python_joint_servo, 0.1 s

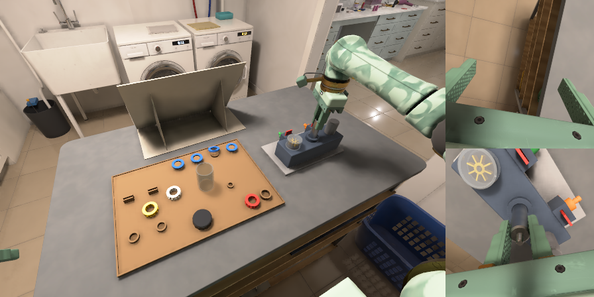R joints 68 67 -47 76 118 -125 -17, 498 -530 142, 0 -1 -100, 90 -43 0, 23. L joints 28 67 -26 121 80 -92 67, 476 363 80, 42 0 -91, 0 -100 0, 110. Torso joints 287. Base. Head -25 44. Camera 161 -35 526, 65 -30 -70, -42 -91 0
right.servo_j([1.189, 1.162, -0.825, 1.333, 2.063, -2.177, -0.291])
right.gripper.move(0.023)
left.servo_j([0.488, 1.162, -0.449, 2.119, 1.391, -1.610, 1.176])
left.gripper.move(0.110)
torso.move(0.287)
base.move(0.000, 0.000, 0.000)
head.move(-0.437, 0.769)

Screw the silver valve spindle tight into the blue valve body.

right.servo_j([1.225, 1.180, -0.890, 1.342, 2.066, -2.135, 0.184])
right.gripper.move(0.014)
left.servo_j([0.487, 1.163, -0.449, 2.121, 1.391, -1.610, 1.176])
